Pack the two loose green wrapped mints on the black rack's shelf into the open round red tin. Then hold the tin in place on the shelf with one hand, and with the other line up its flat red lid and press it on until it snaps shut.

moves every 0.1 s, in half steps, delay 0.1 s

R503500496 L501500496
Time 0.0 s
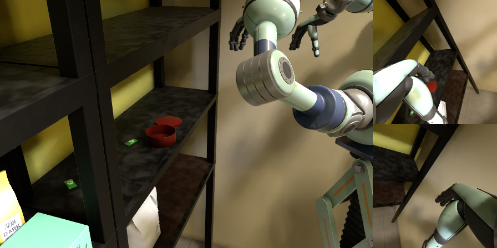C526 R606572545500600501456499590096t515488623i521606624m504606625r487607622e692531557 L549559494499600500545500411096t515512623i521394624m504394625r487393622e540552400

Lm500502500
R501498496 Li498500500m500519499r500511501
Li496500500m500544485r500542494
Li495500500m501556462r502564467
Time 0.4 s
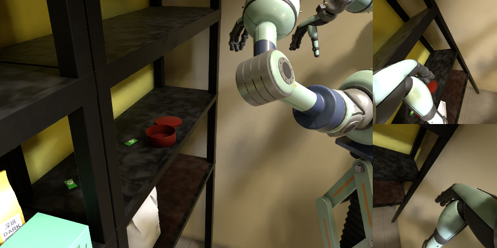C526 R606572545500600501456499590096t515488623i521606624m504606625r487607622e692531557 L549559494499600500545500411092t515512623i519394624m504415623r487408622e540552400

Lm502543456r503553448
Li498500500m502519468r503525455
Lr501503475
Lm501501494r500500491
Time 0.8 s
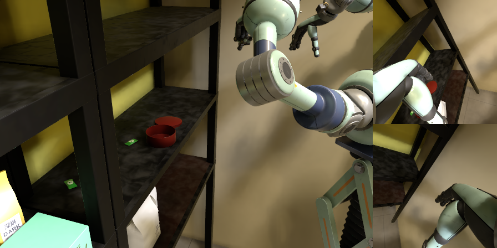C526 R606572545500600501456499590096t515488623i521606624m504606625r487607622e692531557 L549559494499600500545500411071t515512623i516395624m506456579r490460570e540552400

Li499500500m500500495r500500496
L493508493500496500500t500497501i499504501r500500498
L478520486500488500500t500493501i500507501
L457536477500478500500t500490501i500510501
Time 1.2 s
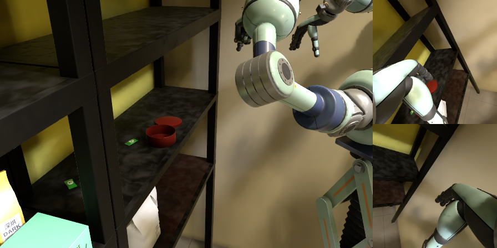C526 R606572545500600501456499590096t515488623i521606624m504606625r487607622e692531557 L547561493499600500549500413067t515509624i515399625m506456575r490460566e539554400

L440550470500470500500t500489500i500510500
L429560464500464500500t500490500i500510500
L425564460498462502500t500490500i500510500
L431560461498464502500t500489500i500511500
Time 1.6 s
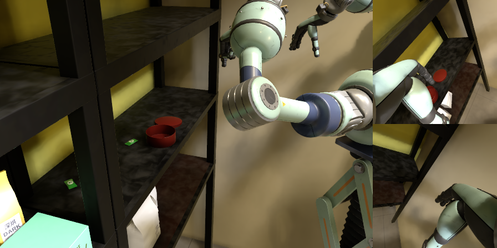C526 R606572545500600501456499590096t515488623i521606624m504606625r487607622e692531557 L532573487500600500568500427047t515496624i515412625m506456574r490460566e531570400

L443550467498470502500t500488500i500511500e480550509
L451542474498474502500t500489500i500506500e506508487
L450542470497474504500t500496500i500505500e523486467
L441552464497468504500t500498500i500504500
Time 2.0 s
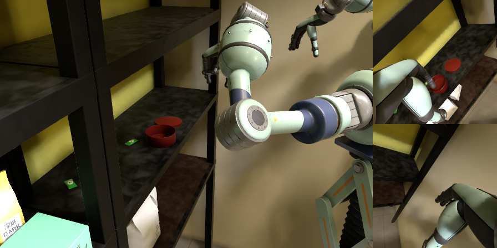C526 R606572545500600500456500590096t515488623i521606624m504606625r487607622e692531557 L522581484500600499580499440031t515485624i515421625m506456574r490460566e530577398

L429560462498464502500t500498500i500503500
L421566463500462502500t500496500i500505500
L418568465500462502500t500501500i500500501
L420566465498462502500t500499500i500501500
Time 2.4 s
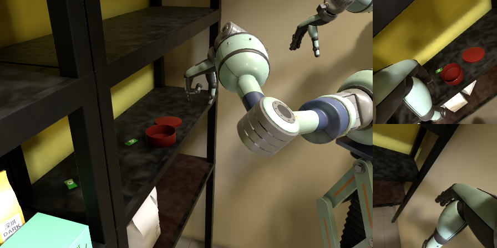C526 R606572545500600501456499590096t515488623i521606624m504606625r487607622e692531557 L505595476500600498594499466026t515482624i515426625m506456574r490460566e541572387

L418564465498460502500i500499500
L417562463500462502500
L415558460500464502500
L411556460500466502500
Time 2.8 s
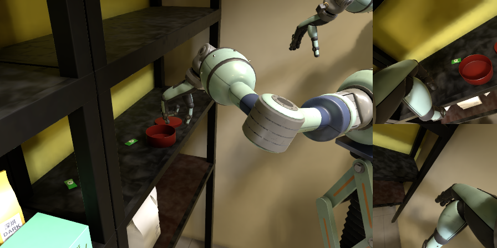C526 R606572545500600501456499590096t515488623i521606624m504606625r487607622e692531557 L490607469501600497599499490026t515482624i515425625m506456574r490460566e542570387

L407554461500466502500
L407548461500470502500
L407546461498472502500
L407540459498474502500
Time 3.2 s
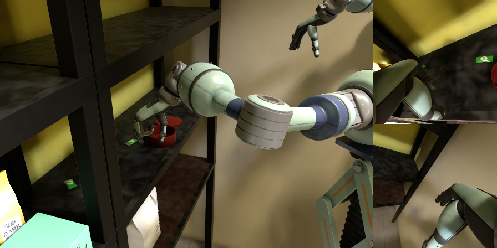C526 R606572545500600501456499590096t515488623i521606624m504606625r487607622e692531557 L468619460501600497599500515026t515482624i515425625m506456574r490460566e537572392

L405538459500476502500
L401534458500478502500
L401530458500480502500
L401524458500482502500
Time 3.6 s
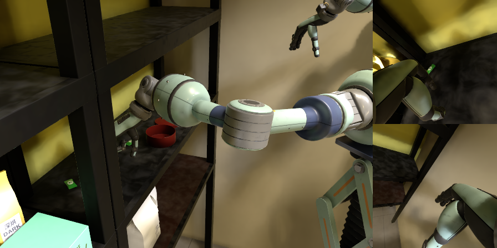C526 R606572545500600501456499590096t515488623i521606624m504606625r487607622e692531557 L450625453501600497595500530026t515482624i515425625m506456574r490460566e532576397

L401520458500484502500
L405518461500488500500
L418518465500490500500
L440516472500492500500
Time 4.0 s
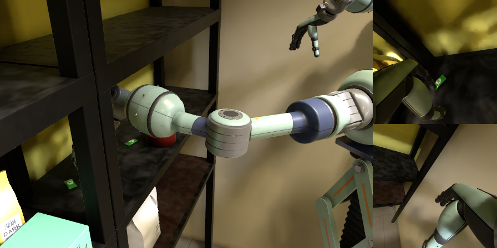C526 R606572545500600501456499590096t515488623i521606624m504606625r487607622e692531557 L427629443502600497591500541026t515482624i515425625m506456574r490460566e522589411

L463512480498494502500
L487506490
hold
L507498497502500500500
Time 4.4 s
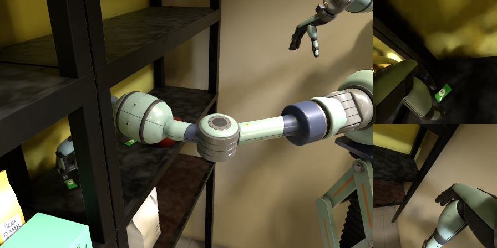C526 R606572545500600501456499590096t515488623i521606624m504606625r487607622e692531557 L421631441502600496590500543026t515482624i515425625m506456574r490460566e519594418

hold
hold
L505504497
L501506494
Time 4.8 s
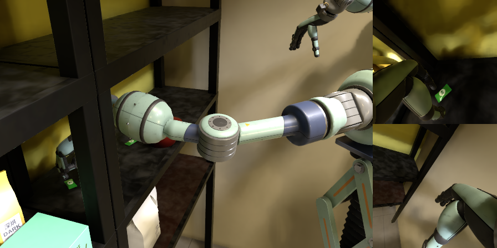C526 R606572545500600501456499590096t515488623i521606624m504606625r487607622e692531557 L421631441502600497590500543026t515482624i515425625m506456574r490460566e519594418

L499508494500498500500
L497508491
L499510492
L497508491502498502500
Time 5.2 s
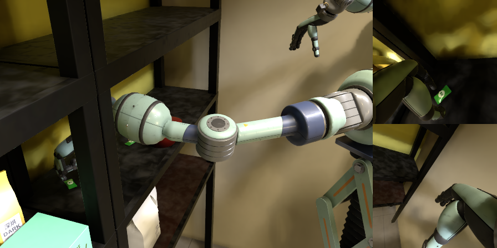C526 R606572545500600501456499590096t515488623i521606624m504606625r487607622e692531557 L419632440502600497590500544026t515482624i515425625m506456574r490460566e518596421

L497508491
L499508494
L499510494500498500500
L499508494
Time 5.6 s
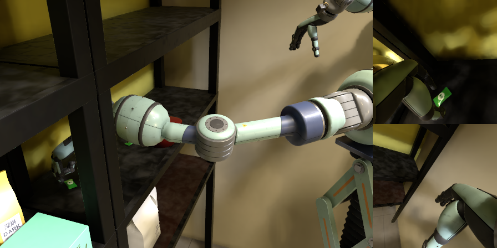C526 R606572545500600501456499590096t515488623i521606624m504606625r487607622e692531557 L417634440502600497589500545026t515482624i515425625m506456574r490460566e518597423

L499508492
L499510492
L501510492500498500500
L503510492
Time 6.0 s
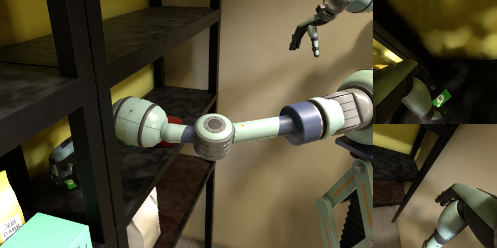C526 R606572545500600501456499590096t515488623i521606624m504606625r487607622e692531557 L416635439502600497589500546026t515482624i515425625m506456574r490460566e517598425

L505512495
L505514495
L507512495
L507510495
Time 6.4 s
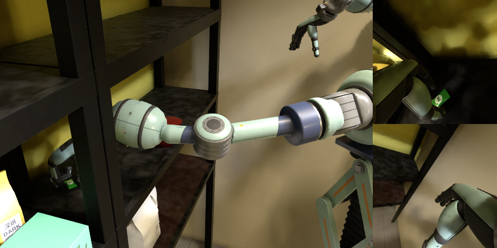C526 R606572545500600501456499590096t515488623i521606624m504606625r487607622e692531557 L415637439502600497589500546026t515482624i515425625m506456574r490460566e517598427

R503500496 L509502495
hold
hold
hold
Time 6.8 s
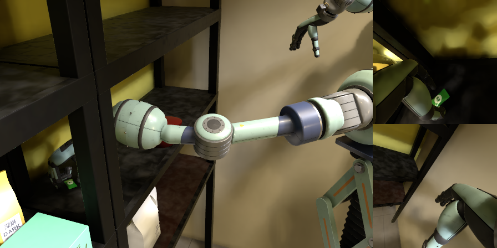C526 R606572545500600501456499590096t515488623i521606624m504606625r487607622e692531557 L415637439502600497589500546026t515482624i515425625m506456574r490460566e517599427

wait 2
Li500499500
L507504493
hold
L509504495i499499500
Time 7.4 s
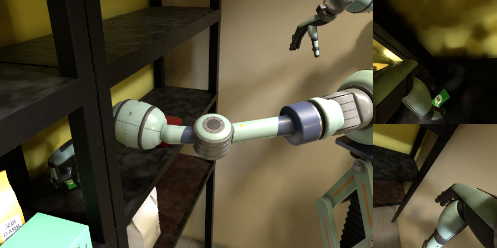C526 R606572545500600501456499590096t515488623i521606624m504606625r487607622e692531557 L415638439502600497589500546026t515482624i515425625m506456574r490460566e517599427

hold
Li499499500
Lt500498500i500501500
Lt500495500i500505500
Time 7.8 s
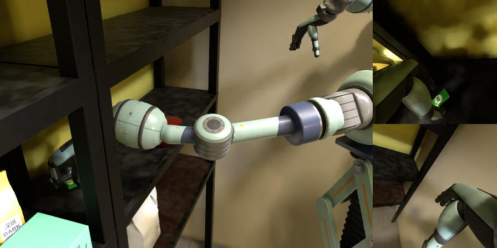C526 R606572545500600501456499590096t515488623i521606624m504606625r487607622e692531557 L415638439502600497589500546026t515482624i515425625m506456574r490460566e517599427

hold
Lt500495500
Lt500496500i500505500
Lt500496500i500505500
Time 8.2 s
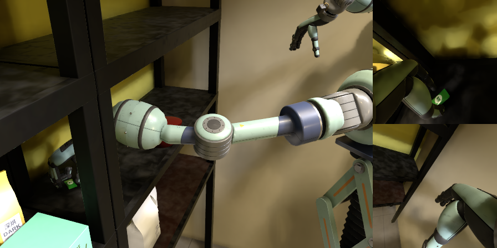C526 R606572545500600501456499590096t515488623i521606624m504606625r487607622e692531557 L415637439502600497589500546019t515477624i515429625m506456574r490460566e517599427

Lt500496500i500505500
Lt500496500i500506500
Lt500496500i501506500
Lt500496500i501506500
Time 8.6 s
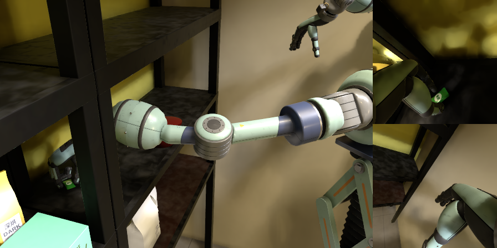C526 R606572545500600501456499590096t515488623i521606624m504606625r487607622e692531557 L415637439502600497589500546012t515472624i515433626m506456574r490460566e517599427

Lt500496500i501507500
Lt499496500i500507500
Lt500498500i500504499
Lt500496499i501507498m500500499r500500499
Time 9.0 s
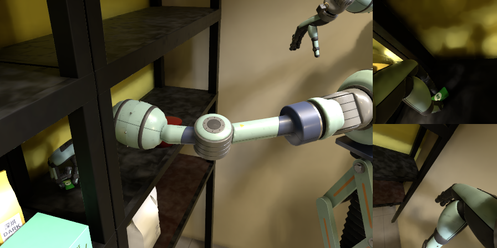C526 R607572545500600501456499590096t515488623i521606624m504606625r487607622e692531557 L415637439501600497589500546008t515470625i515437627m506456574r490460566e517598427

L509502495t501492498i501509497m500500497r500500497
L509484497
L510460500t501491498i501509498m500500497r500500497
L524440514500508500500t501492498m500500497r500500497
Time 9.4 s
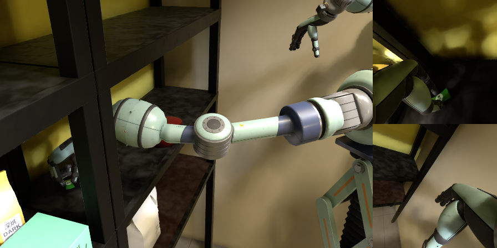C526 R606572545500600501456499590096t515488623i521606624m504606625r487607622e692531557 L415634439502600497589500546000t516464623i516445624m506456571r490460563e517597428

L542436531500516502500t500496499i501504499m500500497r500500497
L559456548500526502500t499504502i499496502m500500504r500500504
L558484546500526500500t499502502i500499502
L537500524t499500501i499500501
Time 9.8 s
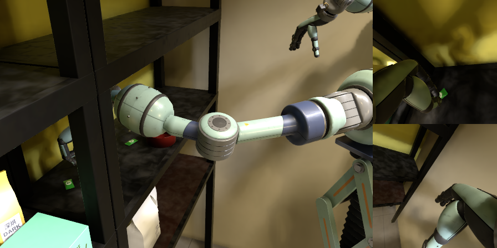C526 R607572545500600501456499590096t515488623i521606624m504606625r487607622e692531557 L424624449500600495595501532000t515464624i516444626m506456573r490460565e520593416

Lt500495500i501505500
Lt500495500i501505500
Lt500495500
Lt500497499i500505499
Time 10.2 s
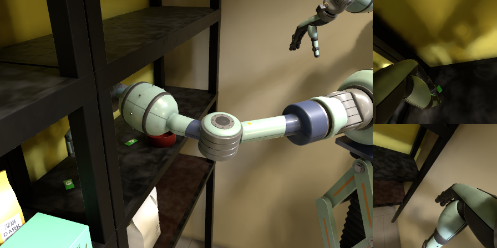C526 R606572545500600501456499590096t515488623i521606624m504606625r487607622e692531557 L425624450501600495595501531000t515460625i517448626m506456574r490460566e520592415

Lt501493498i501508498m500500498r500500498
R505498497 Lt501494498i501506498m500500497r500500497
Li501505498
R500500498 Lt500501500i499494501
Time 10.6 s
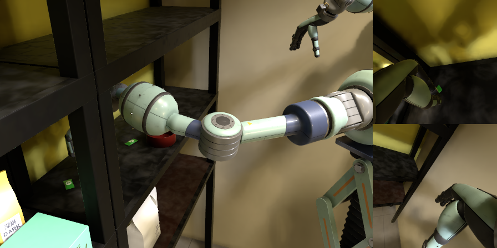C526 R607572545500600501456499590096t515488623i521606624m504606625r487607622e692531557 L425624450501600496595501531000t515460625i517450625m506456572r490460564e520592415

Lt499519503i497473504m500501500
Lt499535502i497458502m500500502r500500501
Lt500545498i499449497m500500503r500500502
Lt501534496i500466495r500500503
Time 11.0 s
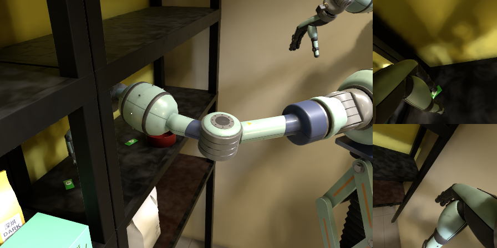C526 R606572545500600501456499590096t515488623i521606624m504606625r487607622e692531557 L425624450501600496595501531041t514491627i514414628m506456573r490460564e520592416

Lt501521496r500500502
Li500492498
hold
L505502493t500497501i500501500
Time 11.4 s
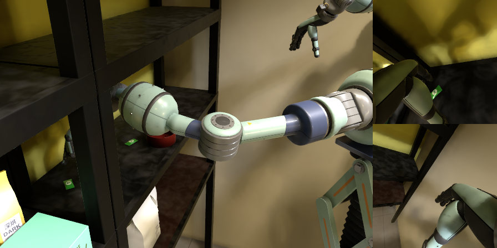C526 R606572545500600501456499590096t515488623i521606624m504606625r487607622e692531557 L425624450501600496595501531070t515511623i515397625m506456574r490460566e520592416

L499510482500496500500t500493501i500506501
L491520468500490500500t500490501i500510501
L483532455502486500500t500489500i500510500
L480538446502482500500t500491498i500511495
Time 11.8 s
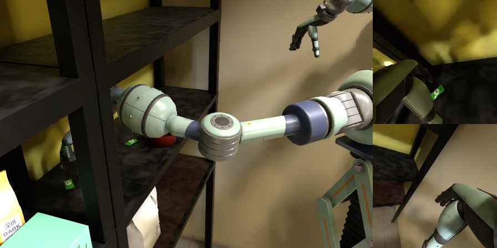C526 R607572545500600501456499590096t515488623i521606624m504606625r487607622e692531557 L423628445501600496593500536055t515501624i515406625m506456574r490460566e520593417

L482536449500484500500t500490493i500510490
L488528460500488500500t500489486i501510485
L496516475500492500500t500489485i501509487
Lt500491488i501509492
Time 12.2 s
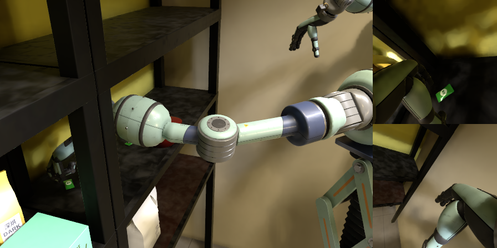C526 R606572545500600501456499590096t515488623i521606624m504606625r487607622e692531557 L419633438502600497590500544036t516489615i516419613m506456574r490460566e519595419

Li500504497
Li500503499
Lt500498499
Lt501496500i501504499m500500499r500500499
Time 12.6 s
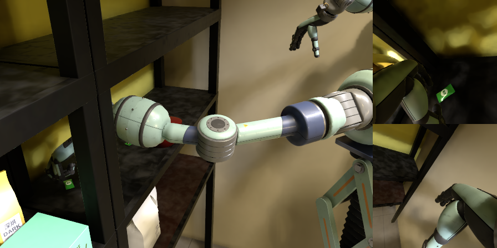C526 R606572545500600501456499590096t515488623i521606624m504606625r487607622e692531557 L418633437502600497589500545026t516482606i516426608m506456574r490460566e519596420

Lt501500500i500501500m500501500r500501500
Lt500499500i500502500m500500499r500501500
Li500499500m500500501r500500501
L509502491t500499500i500499500
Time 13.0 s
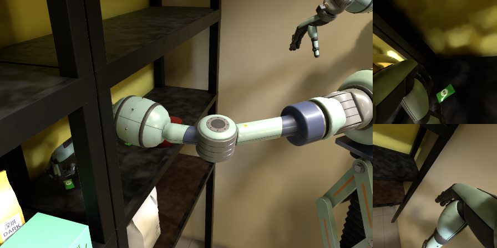C526 R606572545500600501456499590096t515488623i521606624m504606625r487607622e692531557 L418633437502600496589500545023t516480606i517428607m506457574r490460566e519596420

hold
hold
L507502495
Lm500500499
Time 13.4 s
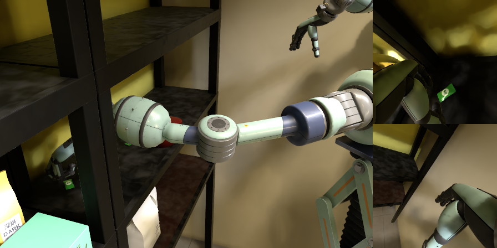C526 R606572545500600501456499590096t515488623i521606624m504606625r487607622e692531557 L419633437502600496589500545023t516479606i517427607m506456575r490460567e519596420

L505506497502500502500
L500514500499498504500
L496522501499496504500
L493528503499494504500
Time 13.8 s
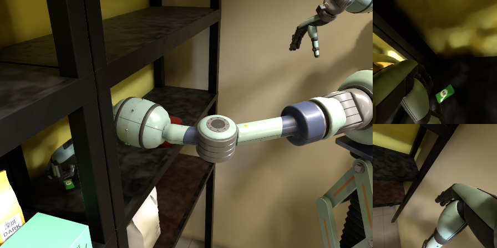C526 R607572545500600501456499590096t515488623i521606624m504606625r487607622e692531557 L417636438500600496589501546023t516479606i517427607m506456574r490460567e518597421

L494530501
L498530500500496502500
L502526498
L507520495
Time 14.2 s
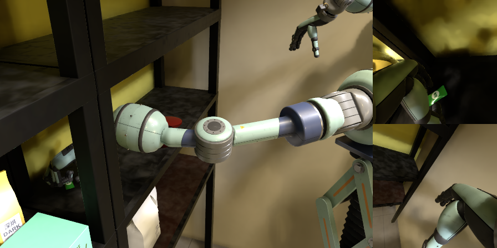C526 R606572545500600501456499590096t515488623i521606624m504606625r487607622e692531557 L415641439499600496587502549023t516479606i517427607m506456574r490460567e518599425

L509516495
hold
Lt500501501
hold
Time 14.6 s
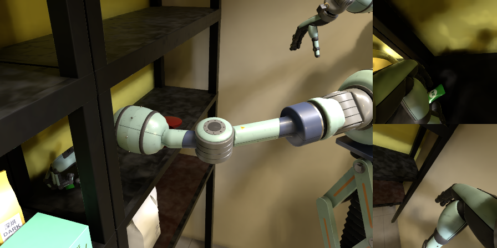C526 R607572545500600501456499590096t515488623i521606624m504606625r487607622e692531557 L415642439499600496587503549022t517479606i517427607m506456574r490460567e517600425

Li500500501
Lt500498501i500502501
Lt500496501i500504501
Li500505501
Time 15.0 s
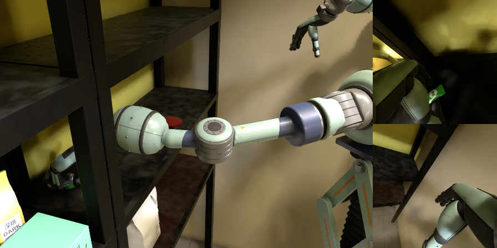C526 R607572545500600501456499590096t515488623i521606624m504606625r487607622e692531557 L415642439499600496587503549021t516478606i517428607m506456574r490460567e517600425

Li501505500
Lt501497500i501505500
Li501505500
Li500505500
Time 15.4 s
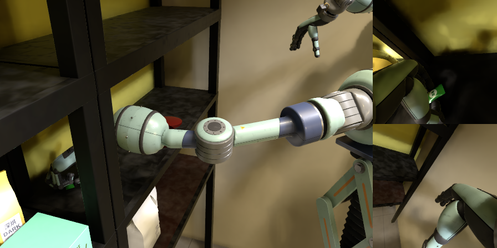C526 R607572545500600501456499590096t515488623i521606624m504606625r487607622e692531557 L415642439499600496587503549015t516475606i518433607m506456574r490460567e517600425

Lt501498501i500504501
Lt501497501i500504501
Lt501496501i501504501
Lt500499500i500501500r500500499
L507510495t500497499i500503498m500500498r500500497
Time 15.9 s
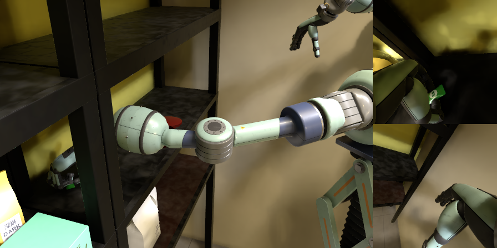C526 R607572545500600501456499590096t515488623i521606624m504606625r487607622e692531557 L415642439499600496587503549010t517472606i518438608m506457574r490460566e517600425

L507500495m500500497
L505480495t501496499i501504499m500500497r500500497
L507452497t500497499i501505499m500500497r500500497
L514424502500502502500
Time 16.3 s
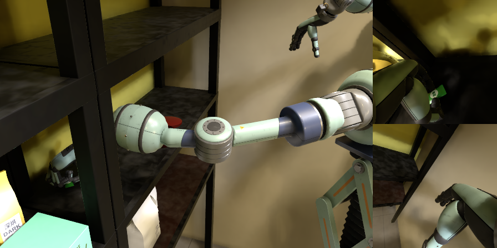C526 R606572545500600501456499590096t515488623i521606624m504606625r487607622e692531557 L415640439499600496587502549008t518471606i518438608m506456571r490460563e517600426

L524418514499508504500m500500497r500500497
L542442529499518504500
L556468545499526504500m500500497r500499497
L564488557499532506500
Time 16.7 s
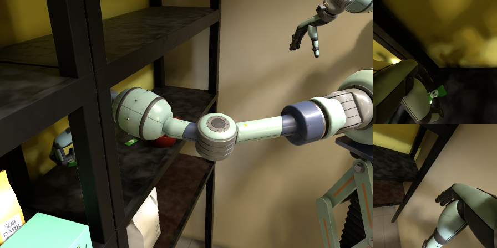C526 R607572545500600501456499590096t515488623i521606624m504606625r487607622e692531557 L420625444497600495591505541008t518470607i518438608m506456568r490460560e518595421

L571500566501534506500m500500497
L576504571501536506500m500499498r500499499
L577504575501538506500
L577504575501538506500e503502492
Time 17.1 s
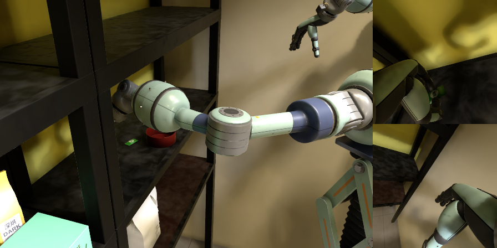C526 R606572545500600501456499590096t515488623i521606624m504606625r487607622e692531557 L435625461490599495598511514008t518470607i518438608m506456565r490458558e525582406

L576504573501538506500
L573502574501538506500
L574502572499536504500
L574502572499536506500
